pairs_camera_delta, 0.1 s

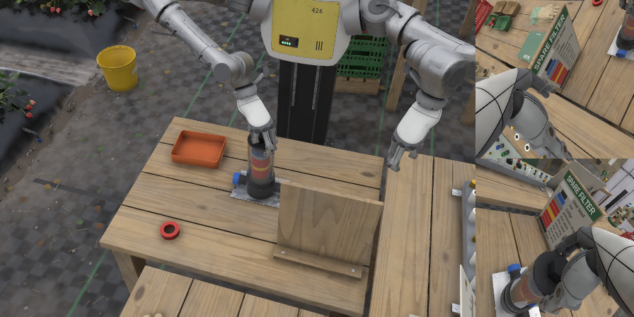R 69 -49 1360, 2 69 73, 47 64 -62, 75, tips 11 4 134, 27 95 135, 6 95 135, -11 46 60. L 426 -29 1155, 33 43 84, 65 -75 13, 104, tips 9 10 133, 26 -112 135, 6 -113 135, -11 -43 72. Base. Camera 1186, -2 -68 -73

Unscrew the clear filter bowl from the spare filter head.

R: position x=-1 y=-1 z=+0 rotation rx=+0.3 ry=+2.3 rz=+2.2 grip=+1 thumb thumb_x=+0 thumb_y=+0 thumb_z=+0 index index_x=+0 index_y=+0 index_z=+0 middle middle_x=+0 middle_y=+0 middle_z=+0 ring ring_x=+0 ring_y=+0 ring_z=+0 | L: position x=+0 y=+0 z=+0 thumb thumb_x=+0 thumb_y=+0 thumb_z=+0 ring ring_x=+0 ring_y=+0 ring_z=+0 | base forward=+0 left=+0 turn_left=+0.0
